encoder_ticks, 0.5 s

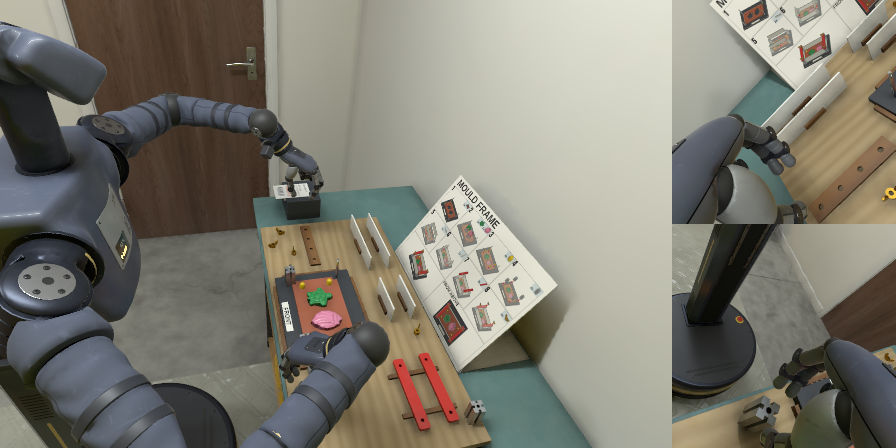R joints 62 53 -70 96 112 -91 -93, 430 -223 96, -1 2 -100, -67 74 2, 38, tips 15 20 124, 24 73 125, 6 73 125, -10 40 66, -21 39 59. L joints 60 70 -58 117 64 -66 34, 521 295 183, 0 0 -100, -98 22 0, 33, tips 15 -23 125, 24 -71 125, 7 -71 125, -10 -40 66, -22 -39 59. Torso joints 709. Base. Camera 328 -667 847, 23 75 -62, 97 -24 7
2759,2650,1250,3135,3318,1018,993,38,15,20,124,24,73,125,6,73,125,-10,40,66,-21,39,59,2734,2847,1389,3379,2771,1294,2432,33,15,-23,125,24,-71,125,7,-71,125,-10,-40,66,-22,-39,59,709,0,0,2048

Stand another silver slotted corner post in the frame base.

2722,2635,1239,3115,3289,1048,967,33,15,23,125,23,71,126,6,71,126,-10,40,65,-21,39,60,2734,2848,1389,3379,2771,1294,2432,33,15,-23,125,24,-71,125,7,-71,125,-10,-40,66,-21,-39,60,709,0,0,2048
